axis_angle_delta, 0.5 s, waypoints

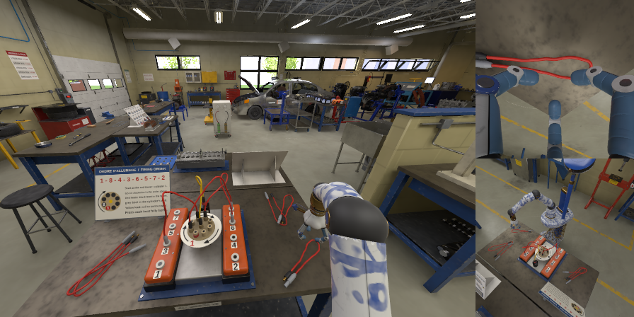R 579 -25 106, 0 0 -100, 52 -85 0, 46, tips 0 -31 139, 27 15 139, -27 16 139. Base. Camera 29 174 752, 86 22 -46, 25 -97 0

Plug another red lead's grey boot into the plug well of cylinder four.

position: 0.0 0.0 0.0; gripper: 14.2; thumb: 0.0 -5.1 0.7; index: 4.4 2.5 0.7; middle: -4.5 2.5 0.7
base: 0.0 0.0 0.0
